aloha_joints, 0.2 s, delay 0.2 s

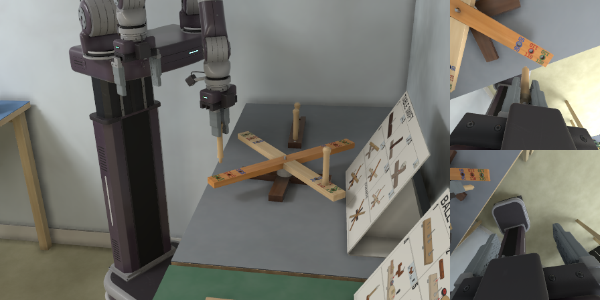R joints 15 0 16 135 0 28 -10, 291 -253 337, 0 0 -100, -10 -99 0, 94. L joints -38 34 44 65 0 36 38, 408 -85 188, 0 0 -100, 0 -100 0, 19. Torso joints 859. Base. Camera 1361 -1038 739, -64 65 -41, 72 69 -4
[-0.668, 0.601, 0.775, 1.133, -0.002, 0.628, 0.667, 0.21, 0.269, 0.005, 0.286, 2.362, 0.002, 0.484, -0.166, 1.00, 0.859, 0.000, 0.000, 0.000]

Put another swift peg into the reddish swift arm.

[-0.639, 0.702, 0.711, 1.036, -0.001, 0.688, 0.638, 0.20, 0.269, 0.006, 0.286, 2.361, 0.002, 0.485, -0.167, 1.00, 0.859, 0.000, 0.000, 0.000]
